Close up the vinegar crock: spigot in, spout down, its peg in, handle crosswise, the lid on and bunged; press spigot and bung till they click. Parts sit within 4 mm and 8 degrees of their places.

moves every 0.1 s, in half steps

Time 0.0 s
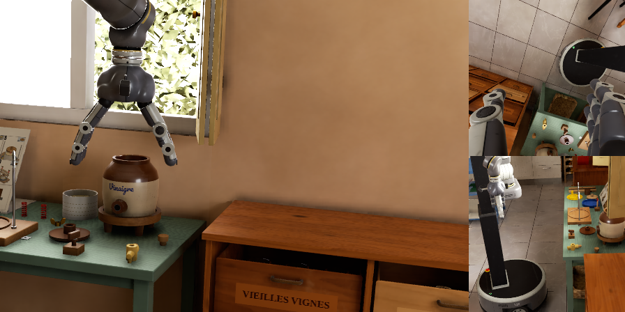C509 R448554571500600500400500492152t500408676i530590678m500590678r470590678e362439589

hold
Ri500503499r500503499
Ri500513494r500513494
Ri500520490r500520490
Ri500527483r500527483
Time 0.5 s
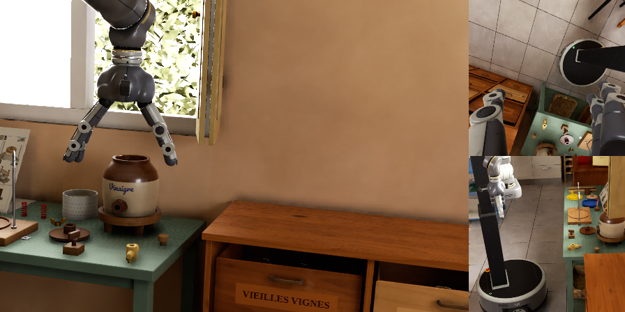C509 R448554571500600500400500492152t500408676i530606671m500590678r470606671e362439589

Ri500521485r500521485
Ri500514489r500514489
Ri500507494r500507494
hold
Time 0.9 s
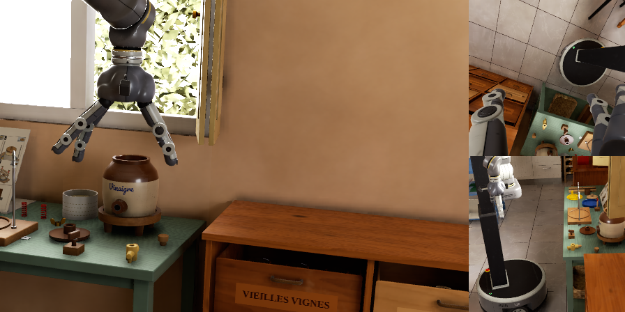C509 R448554571500600500400500492152t500407676i530624658m500590678r470624658e362439589

Rt500501500m500499500
R499500510t500509500m500491500
R497500524t500512500m500488500
R498508547t500511499m500489499
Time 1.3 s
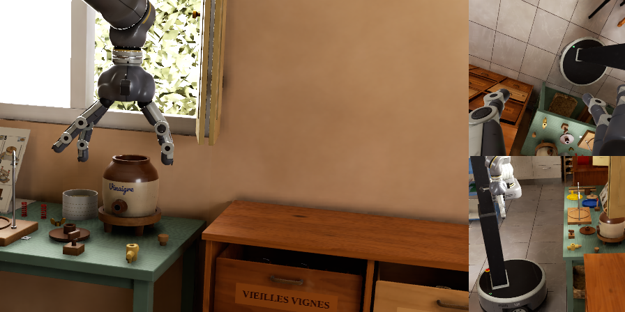C509 R448554575500600500400500492139t500417677i530625657m500579679r470625657e362439589

R496522568503500501500t500509499m500490499
R495534584504502500500t500507500m500489500
R495540591504502500500t500507500m500488500
R494544594507500501500t500507500m500488500
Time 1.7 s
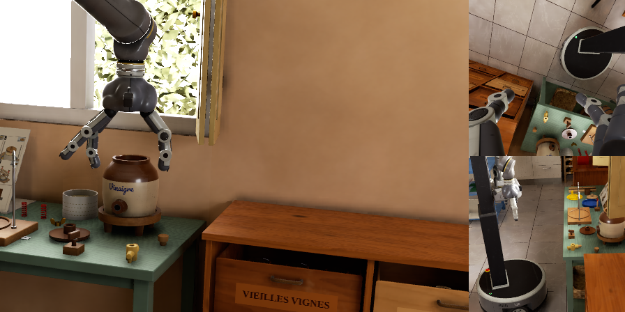C509 R447562594500600503400500493117t500426676i530625657m500566678r470625657e363440594

R494548594508500502500t500507500m500488500
R495552591510502501500t500508500m500488500
R497554590509502500500t500508499m500488500e526514522
R497556588511502499500t500509500m500488500
